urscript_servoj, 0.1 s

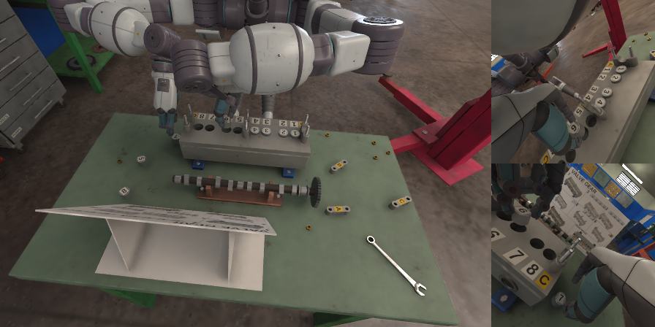R joints 133 72 -92 140 60 -79 64, 594 -247 86, 1 -10 -100, 100 10 0, 26, tips 22 26 153, 22 91 155, 9 54 92. L joints 139 16 -94 89 134 -110 -128, 614 -57 155, -4 -9 -100, 90 -43 0, 13, tips 22 -35 153, 23 -81 155, 9 -55 79. Torso joints 287. Base. Camera 1171 38 651, -61 -3 -79, -9 100 3
servoj([2.3283, 1.2486, -1.6140, 2.4368, 1.0434, -1.3802, 1.1140]) # right
rq_move(199) # right
set_thumb([0.022, 0.026, 0.153]) # right
set_index([0.022, 0.091, 0.155]) # right
set_middle([0.009, 0.054, 0.092]) # right
servoj([2.4212, 0.2724, -1.6491, 1.5591, 2.3446, -1.9132, -2.2421]) # left
rq_move(228) # left
set_thumb([0.022, -0.035, 0.153]) # left
set_index([0.023, -0.081, 0.155]) # left
set_middle([0.009, -0.055, 0.079]) # left
set_torso([0.287])
set_base([0.000, 0.000, 0.0000])

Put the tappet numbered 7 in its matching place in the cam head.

servoj([2.2953, 1.2496, -1.6262, 2.4377, 1.0022, -1.3633, 1.1250]) # right
set_thumb([0.022, 0.025, 0.153]) # right
set_index([0.021, 0.091, 0.155]) # right
set_middle([0.009, 0.055, 0.092]) # right
servoj([2.4049, 0.2684, -1.6500, 1.5619, 2.3238, -1.9157, -2.2594]) # left
rq_move(255) # left
set_thumb([0.023, -0.045, 0.150]) # left
set_index([0.025, -0.070, 0.152]) # left
